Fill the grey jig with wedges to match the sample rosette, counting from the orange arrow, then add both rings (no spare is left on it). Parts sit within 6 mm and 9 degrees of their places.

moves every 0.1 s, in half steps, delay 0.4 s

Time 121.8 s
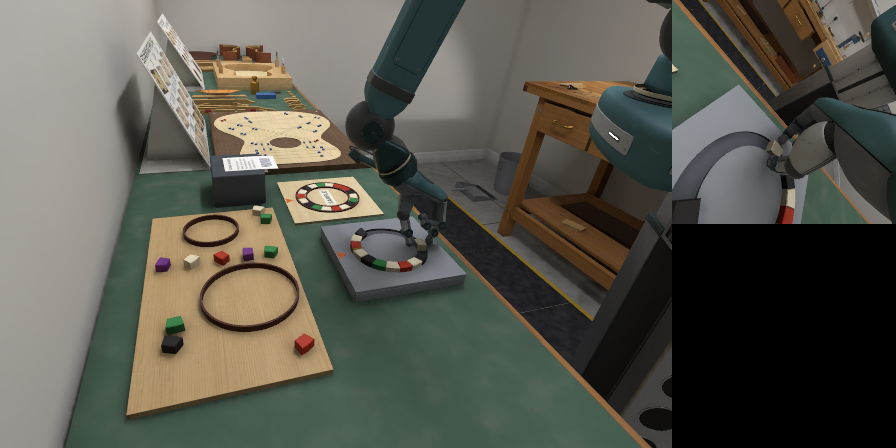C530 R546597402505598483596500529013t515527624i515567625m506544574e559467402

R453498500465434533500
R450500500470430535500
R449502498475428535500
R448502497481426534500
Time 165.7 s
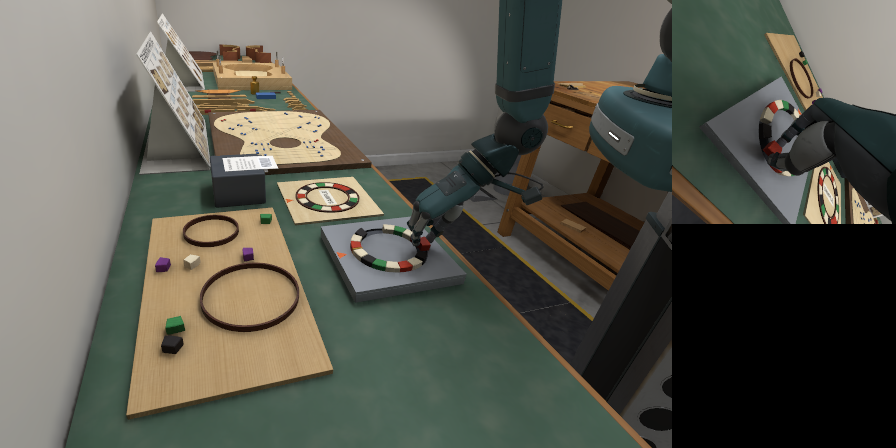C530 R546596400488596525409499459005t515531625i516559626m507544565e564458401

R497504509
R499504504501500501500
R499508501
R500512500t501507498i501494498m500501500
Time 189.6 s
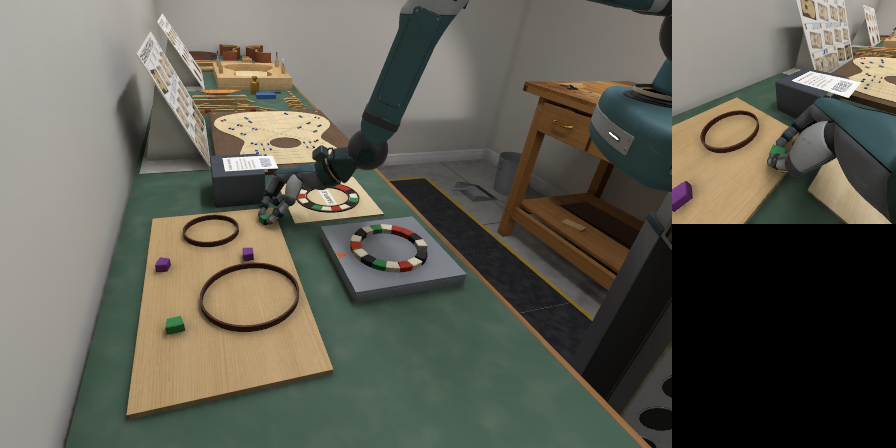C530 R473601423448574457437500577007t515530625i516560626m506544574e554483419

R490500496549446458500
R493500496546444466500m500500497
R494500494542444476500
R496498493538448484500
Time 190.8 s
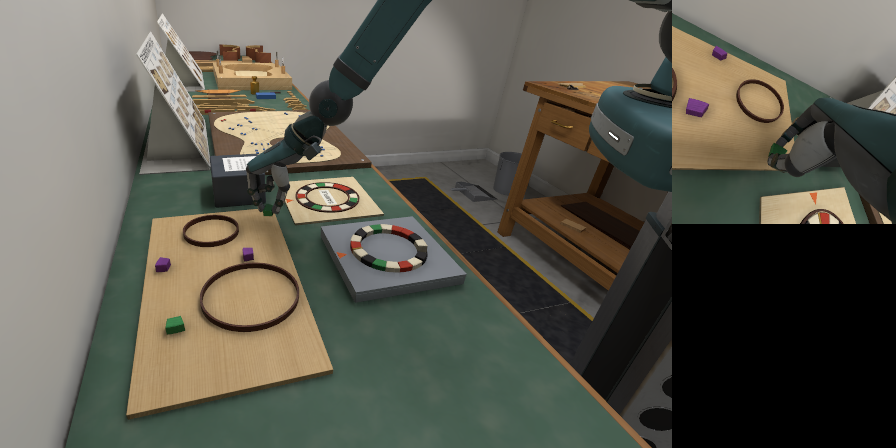C530 R474595422502600496402503517006t515531624i516559625m507545565e556474416

R571506466523412461500
R573506467518410461500
R574504469513408463500
R577504471508408463500
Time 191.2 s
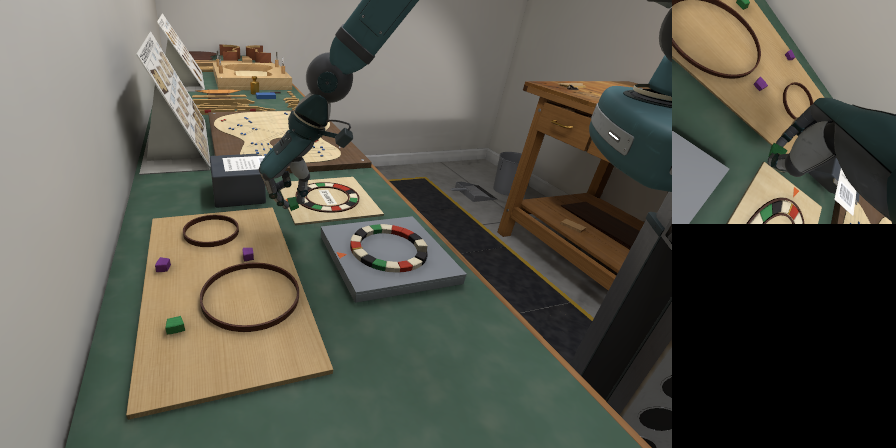C530 R487590416522594526409529470006t514531624i516559625m507544564e559466411

R579504473503408462500
R579504473498408462500t502507498
R577502474495410462500
R577502477489410462500
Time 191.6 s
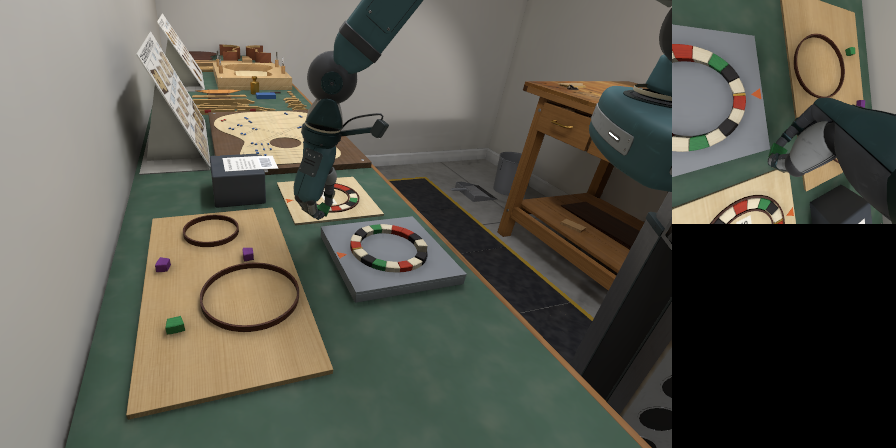C530 R505590410516582556465557426006t514531624i516559625m507544564e561464404

R576502481485412461500
R576502481479414458500
R573502481475416457500
R569504483471422458500
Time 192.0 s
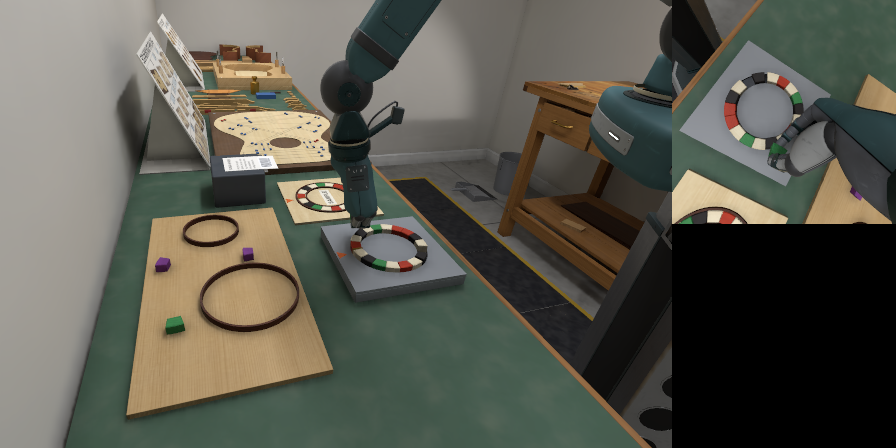C530 R519590405500580560527558423006t515531624i516559625m507544564e562462400

R563508486471432461500
R552510489472444468500
R535516492480462478500
R520522497488480486500
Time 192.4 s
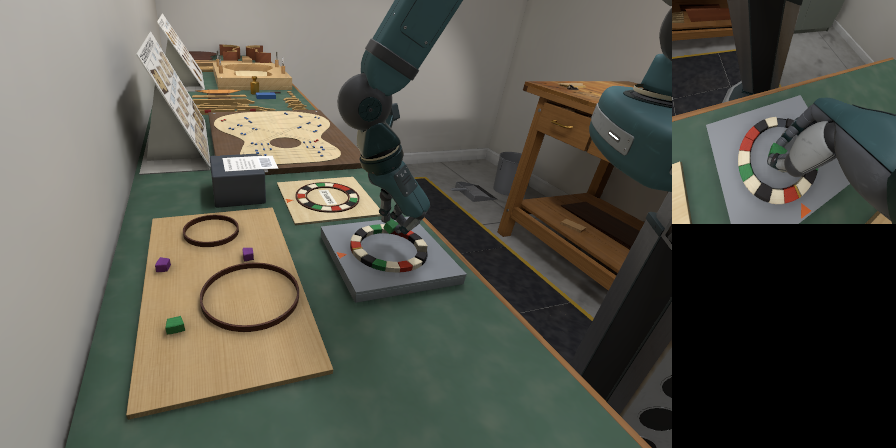C530 R536590399490591540587527459006t515531624i516559625m507544564e563462395

R507516498496492493500
R503508500
hold
R501502501500500500500
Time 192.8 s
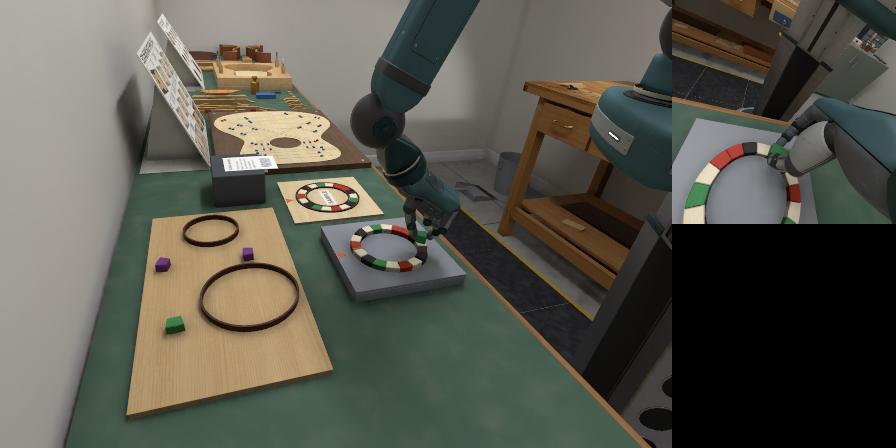C530 R546592397498598522599505489006t515531624i516559625m507544564e562464393

R499502499501502499500
R497506494511512497500
R498510490521520495500
R497514492517516497500
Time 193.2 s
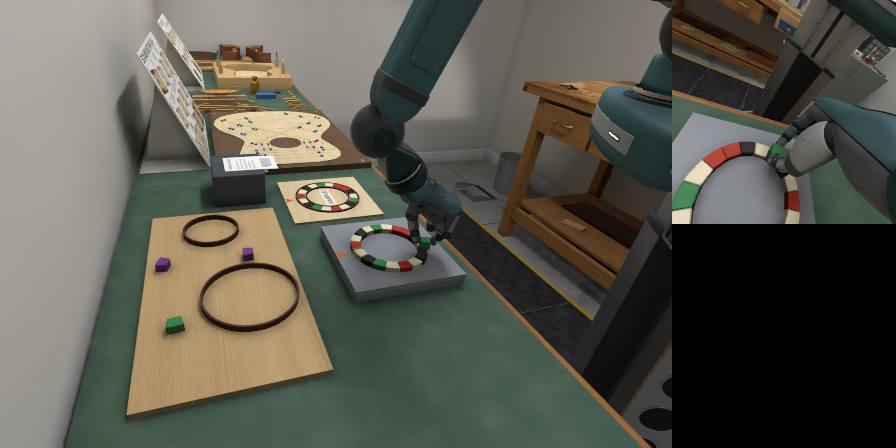C530 R547594396500598520600501493006t515531624i516559625m507544564e561466392

R497514497
R500514503
R501514501
R500512500
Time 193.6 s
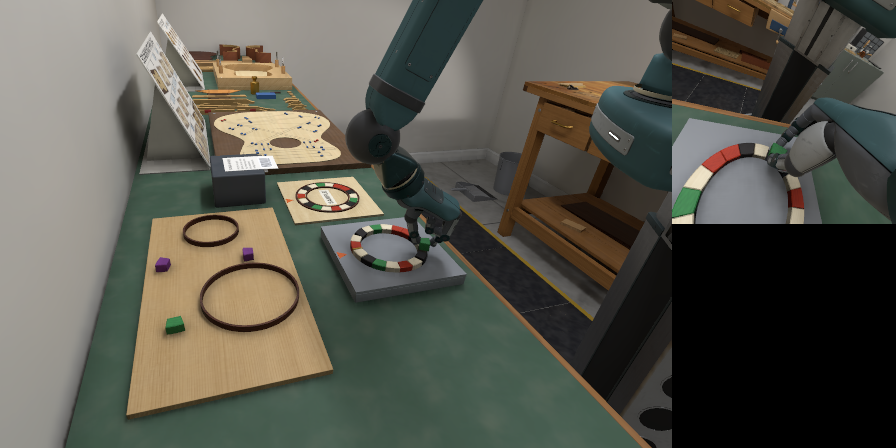C530 R547594395504596527599500485006t515531624i516559625m507544564e559469391

R500512500t500505499i501495499
Rt500502500i500498500
Rt500499500i500501500
Rt500497500i500503500
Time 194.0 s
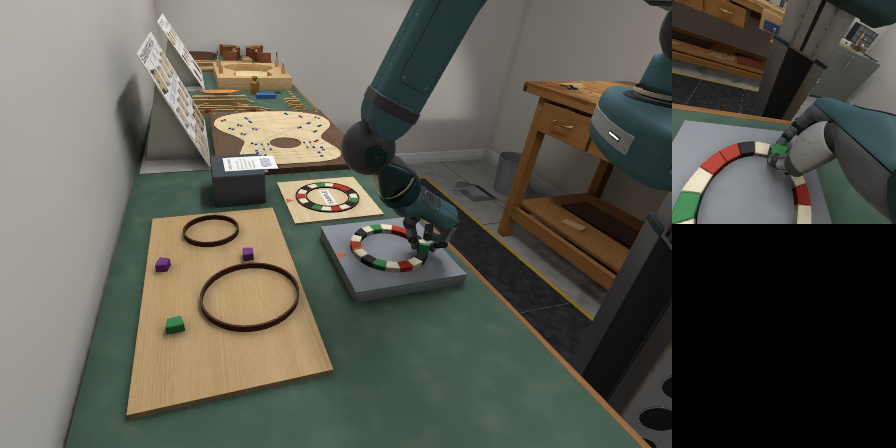C530 R547597395505595530598500482006t516531624i516559625m507544564e558472390

Rt500496500i500504500
Ri500503500
Rt500499500i500504500m500500502
hold
